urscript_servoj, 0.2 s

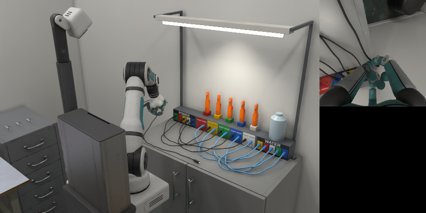R joints -39 33 85 -5 41 13, 604 422 81, 31 18 -93, 82 45 36, 39, tips 0 28 100, 5 0 143, 16 22 108, -16 22 108, -8 -1 143. Torso joints 528. Base. Camera -586 -856 875, 63 67 -39, 72 -70 -3
servoj([-0.6798, 0.5710, 1.4911, -0.0840, 0.7156, 0.2297])
rq_move(192)
set_thumb([0.000, 0.028, 0.100])
set_index([0.005, 0.000, 0.143])
set_middle([0.016, 0.022, 0.108])
set_ring([-0.016, 0.022, 0.108])
set_little([-0.008, -0.001, 0.143])
set_torso([0.528])
set_base([0.000, 0.000, 0.0000])

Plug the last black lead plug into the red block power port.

servoj([-0.6462, 0.5767, 1.5042, -0.1849, 0.7252, 0.4684])
set_index([-0.008, 0.000, 0.133])
set_middle([0.016, 0.022, 0.109])
set_little([0.006, 0.000, 0.134])
set_base([0.000, 0.000, 0.0001])
